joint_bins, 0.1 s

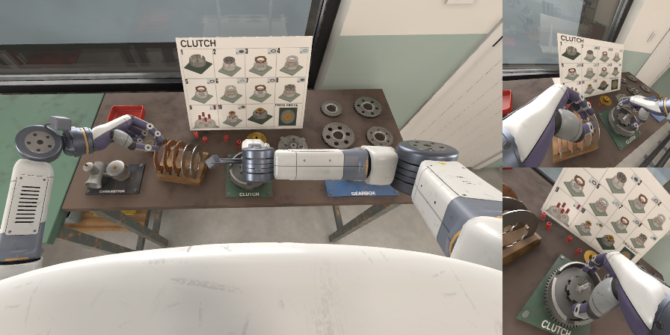R joints 51 23 -90 109 13 -84 91, 458 -2 72, 0 4 -100, 100 -2 0, 67, tips 15 7 125, 24 87 126, 6 92 125, -10 40 66, -21 40 59. L joints -4 35 10 110 85 -70 11, 455 237 199, -14 -77 -62, -98 18 0, 9, tips 15 -35 124, 24 -59 125, 6 -59 126, -10 -40 67, -21 -39 59. Torso joints 849. Base. Head -1 62. Camera 116 -1 691, 47 -1 -88, -2 -100 0

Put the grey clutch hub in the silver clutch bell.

133 133 136 135 143 126 122 176 128 128 128 128 128 128 128 126 128 128 128 128 128 127 129 120 121 135 134 122 134 136 24 128 128 128 128 128 128 128 128 128 128 128 128 128 128 128 128 128 128 128 128 128
